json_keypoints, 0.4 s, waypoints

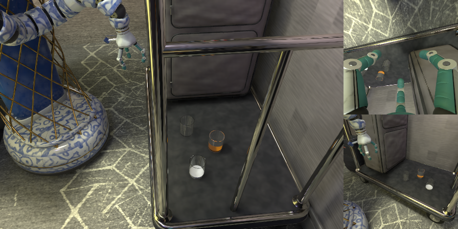R 394 286 574, 13 9 -99, -1 100 9, 92, tips 0 -55 147, 46 27 147, -46 27 147. Camera 1207 -490 1307, -43 57 -70, 80 60 0
{"arm": {"points": [378.5, 274.6, 692.6, 394.5, 229.7, 569.0, 393.9, 341.4, 579.3], "thumb": [0.0, -55.4, 146.9], "index": [46.2, 26.9, 146.7], "middle": [-46.2, 26.8, 146.7]}}

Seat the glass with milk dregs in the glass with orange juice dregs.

{"arm": {"points": [527.8, 193.9, 698.1, 556.9, 155.8, 574.2, 554.7, 268.6, 591.5], "thumb": [0.0, -54.9, 147.0], "index": [47.8, 27.7, 146.6], "middle": [-47.8, 27.7, 146.6]}}
